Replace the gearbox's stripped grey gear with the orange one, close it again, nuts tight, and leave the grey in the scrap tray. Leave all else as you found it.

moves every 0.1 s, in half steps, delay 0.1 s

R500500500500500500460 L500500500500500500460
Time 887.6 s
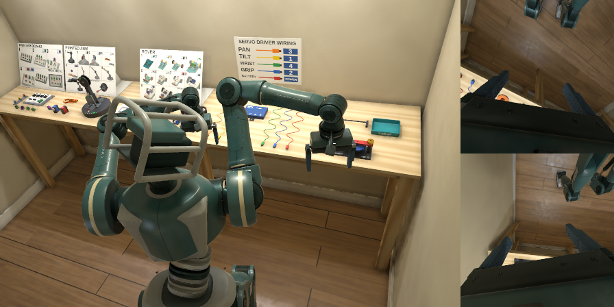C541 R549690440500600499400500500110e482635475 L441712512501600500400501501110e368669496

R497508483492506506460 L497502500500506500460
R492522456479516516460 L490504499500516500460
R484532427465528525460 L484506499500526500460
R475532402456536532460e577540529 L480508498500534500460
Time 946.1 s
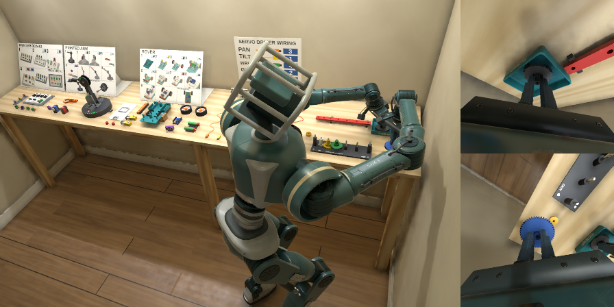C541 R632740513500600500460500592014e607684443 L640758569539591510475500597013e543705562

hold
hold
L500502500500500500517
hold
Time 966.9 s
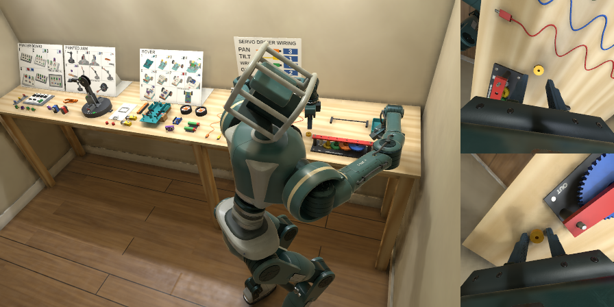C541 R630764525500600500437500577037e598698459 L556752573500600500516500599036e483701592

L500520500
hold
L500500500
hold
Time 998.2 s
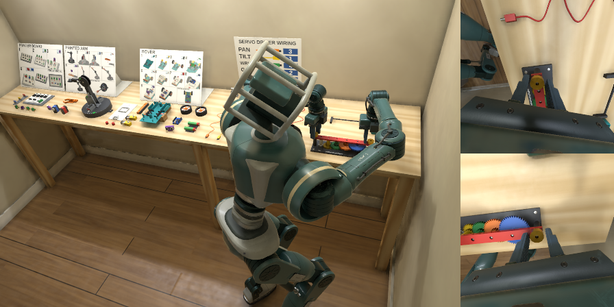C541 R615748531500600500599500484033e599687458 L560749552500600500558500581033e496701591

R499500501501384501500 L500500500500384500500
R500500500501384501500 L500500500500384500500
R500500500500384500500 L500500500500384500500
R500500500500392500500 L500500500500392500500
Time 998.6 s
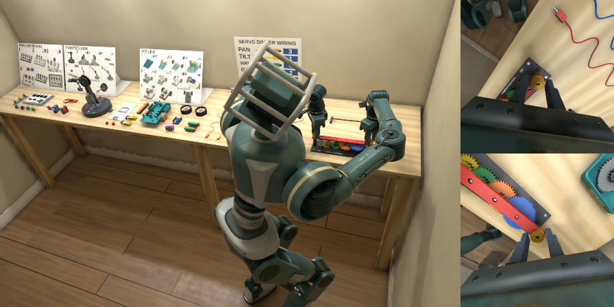C541 R615748531500600500578500563033e599688458 L560749552500600500479500598033e496701591

R500500500500430500500 L500500500500430500500
R500500500499472501500
L500500500500496500500
hold
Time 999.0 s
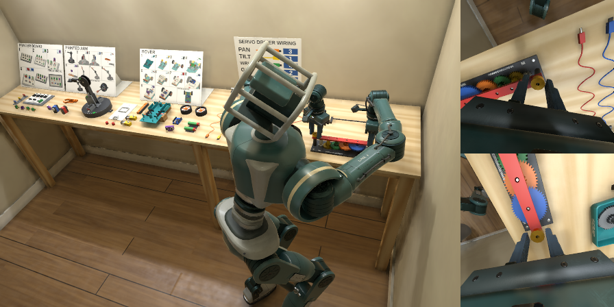C541 R615748531500600500545500589033e599688458 L560749552500600500441500581033e496702591

hold
R500500500500504500483 L500500500500502500483
R500500500500512500500 L500500500500510500500
R500500500501544499500 L500500500500544500500
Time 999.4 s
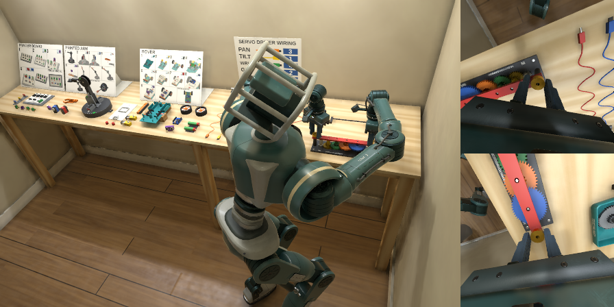C541 R615748531500600500547500588026e599689458 L560749553500600500442500582026e496702591

R499500499500580500500 L501500499500580500500
R500500500500600500500 L501500499500600500500
R500500500499602499500e499490501 L501500499500604500500e501490501
R500500500499602499500 L501500499500604500500
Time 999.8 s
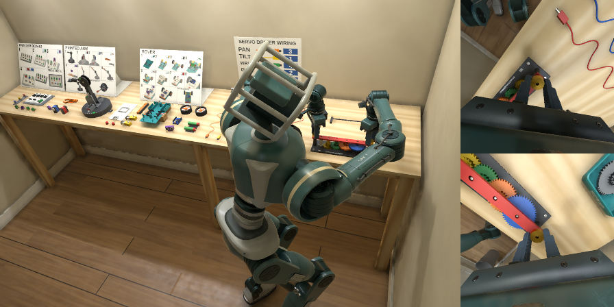C541 R615748531500600500591500541025e599688458 L560749553500600500504500600025e496701591

R500500500499604499500 L501500499499604501500
R500500500499602499500 L501500499499604501500
R500500500499602499500 L501500499499604501500
R501500499499602499500 L501500499499604499500
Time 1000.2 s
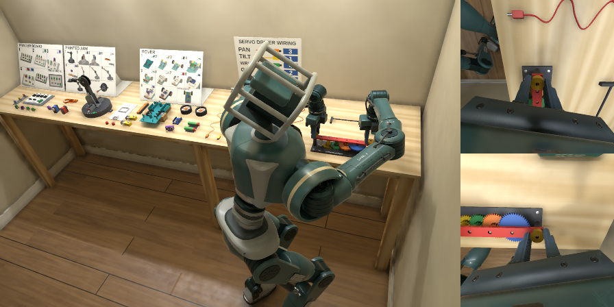C541 R615748531500600500598500479025e599687458 L560749552500600500563500577025e496701591

R501500499499604499500 L501500499497604500500
R501500499499604499500 L501500499499604501500e501490501
R501500499499604499500 L501500499500602500500
R501500499497602497500 L501500499500602500500
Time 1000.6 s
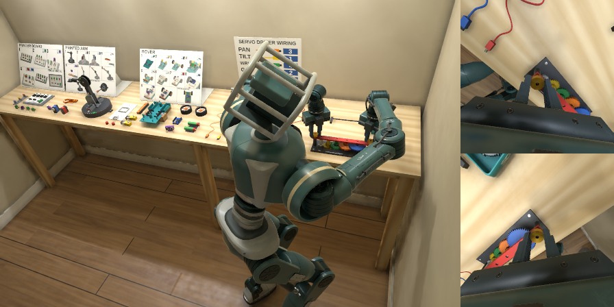C541 R615748531499600501558501418025e599686458 L560749552500600500599500514025e496700591

R501500499497602497500 L501500499500602500500
R501500499499596499500 L503500500500598500500
R501502499497588500500 L503500500500590500500
R501502499497580500500 L503500500500578500500
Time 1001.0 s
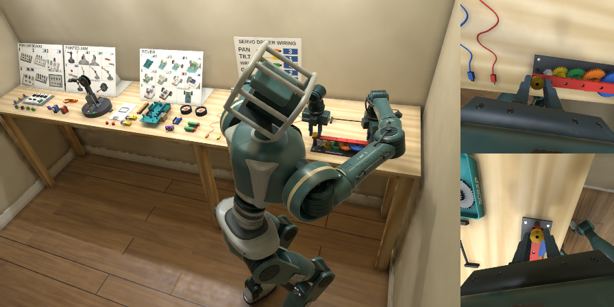C541 R615748531500600500486500401026e599685458 L560749553500600500581500442026e496700591

R501500499499570499500 L501500499500568500500
R501500499500556500500 L501500499500556500500
R500500497500542500500 L501500499500544500500
R500500497500526500500 L501500499500528500500
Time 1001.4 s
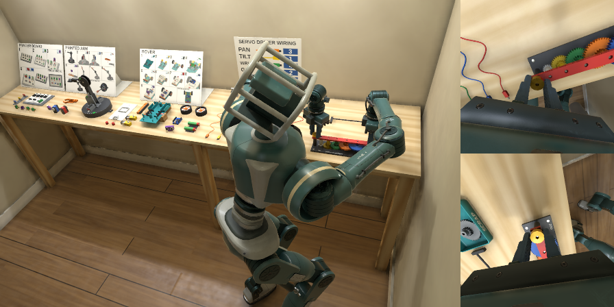C541 R615748531500600501448501415026e599685458 L560749553500600500552500415026e496700591

hold
hold
R499500499499502501540 L500498497500502500540
R499498499499502501540 L500498497500502500540
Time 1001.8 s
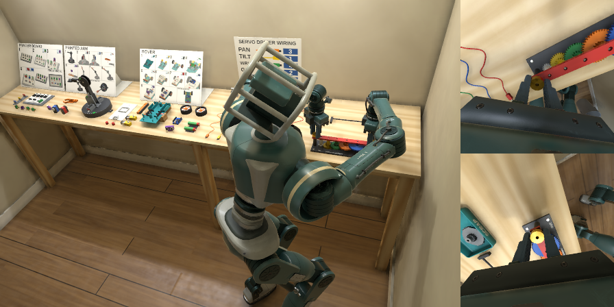C541 R615748531500600501444501417026e599685458 L560749553500600500548500413027e496700591

R499498499499502501540 L501496499500502500540
R500494500500502500535 L500494500500500500534
R499482501 L499482501
R500468500 L499470501
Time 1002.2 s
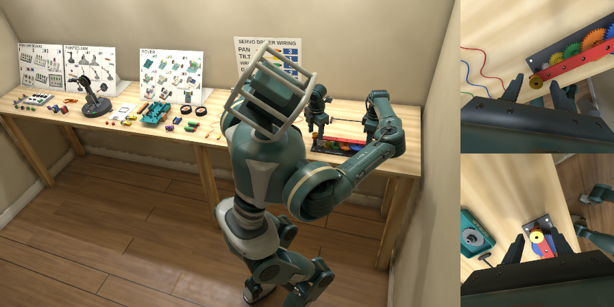C541 R615748531500600500443500418058e599685458 L560748552500600500548500412059e496699591

R500456500 L502456507e500474503
R500448500 L505448513e500472503
R501434501 L508436518
R500428500 L509428520
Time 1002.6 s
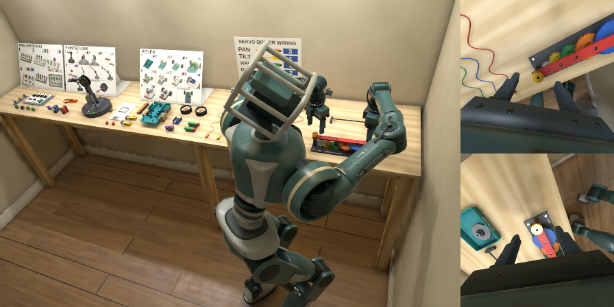C541 R615738531500600500443500418070e599680458 L560738554500600500548500412070e496695591

R500440500 L507438515
R500456500 L504456510
R500478500 L503480506
hold
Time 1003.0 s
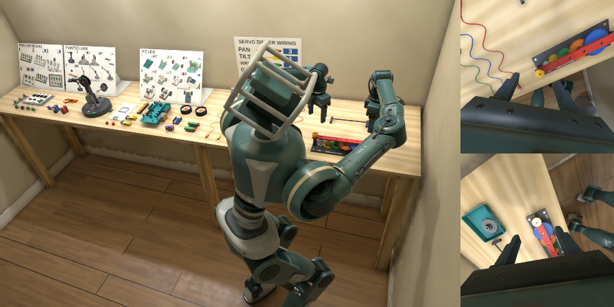C541 R615726531500600501443500418070e597674458 L562727557500600500548500412070e498691591

L500500500
L500500500
hold
hold
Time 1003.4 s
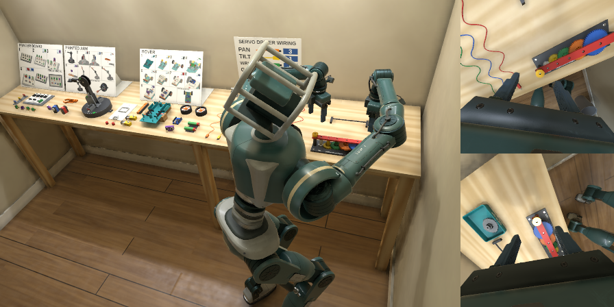C541 R615726531500600500443500418070e597674458 L562727557500600500548500412070e498690591

hold
hold
hold
hold
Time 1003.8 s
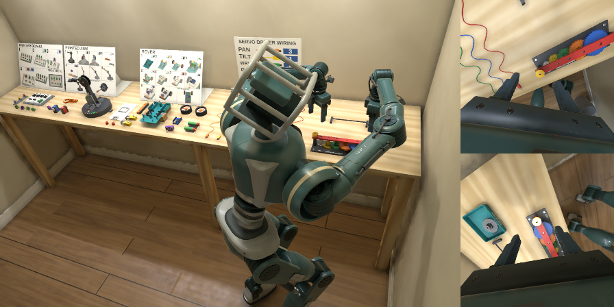C541 R615726531500600500443500418070e597674458 L562727557500600500548500412070e498690591

done
